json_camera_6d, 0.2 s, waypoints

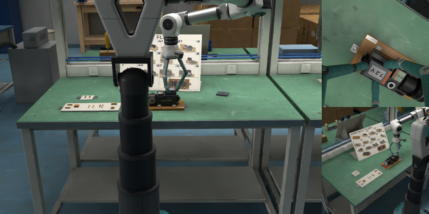R 48 -80 1660, 2 94 34, -100 2 2, 34, tips 0 -22 199, 21 12 199, -21 12 199. Base. Camera 1398, -2 -93 -35
{"arm": {"position": [0.048, -0.080, 1.660], "rotation": [-0.017, 0.344, -0.939, -1.000, 0.016, 0.024], "gripper": 0.034, "thumb": [0.000, -0.022, 0.199], "index": [0.021, 0.012, 0.199], "middle": [-0.021, 0.012, 0.199]}, "base": [0.000, 0.000, 0.000]}

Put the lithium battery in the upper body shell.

{"arm": {"position": [0.049, -0.074, 1.662], "rotation": [-0.016, 0.345, -0.939, -1.000, 0.015, 0.023], "gripper": 0.020, "thumb": [0.000, -0.016, 0.197], "index": [0.010, 0.007, 0.196], "middle": [-0.009, 0.008, 0.196]}, "base": [0.000, 0.000, 0.000]}
